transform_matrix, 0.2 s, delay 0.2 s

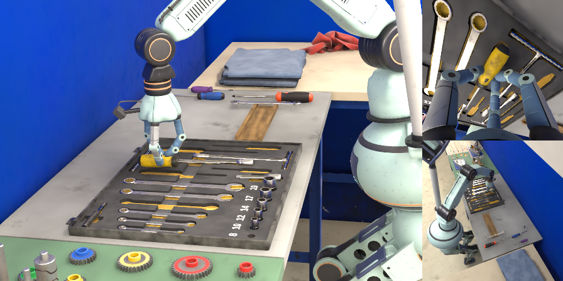R 454 296 851, 0 0 -100, 0 -100 0, 17, tips 0 -25 146, 7 10 142, -6 10 142. Base. Camera -21 1704 1423, 23 -91 -34, -97 -23 -5
matrix: 1.000 -0.002 -0.001 0.454 -0.002 -1.000 0.000 0.296 -0.001 0.000 -1.000 0.851; gripper: 0.017; thumb: 0.000 -0.025 0.146; index: 0.007 0.010 0.142; middle: -0.006 0.010 0.142
base: 0.000 0.000 0.000

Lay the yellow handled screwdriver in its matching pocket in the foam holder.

matrix: 1.000 -0.010 0.011 0.453 -0.010 -1.000 0.006 0.293 0.011 -0.006 -1.000 0.841; gripper: 0.002; thumb: 0.000 0.003 0.132; index: 0.004 -0.011 0.134; middle: -0.004 -0.012 0.134
